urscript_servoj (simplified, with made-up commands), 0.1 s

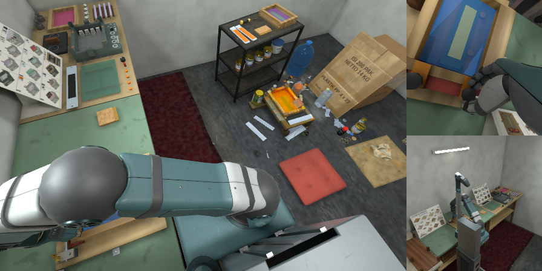R joints -78 46 87 47 -168, 207 569 74, 24 55 -80, -32 -73 -60, 35, tips 15 22 124, 24 72 125, 7 72 125. Torso joints 695. Base. Camera 3 150 766, 47 -18 -87, -35 -94 0
servoj([-1.3548, 0.8060, 1.5114, 0.8214, -2.9395])
rq_move(163)
set_thumb([0.015, 0.022, 0.124])
set_index([0.024, 0.072, 0.125])
set_middle([0.007, 0.072, 0.125])
set_torso([0.695])
set_base([0.000, 0.000, 0.0000])

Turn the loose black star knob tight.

servoj([-1.3542, 0.8076, 1.5095, 0.8234, -2.9419])
rq_move(162)
set_thumb([0.015, 0.023, 0.124])
set_base([0.000, 0.000, 0.0001])
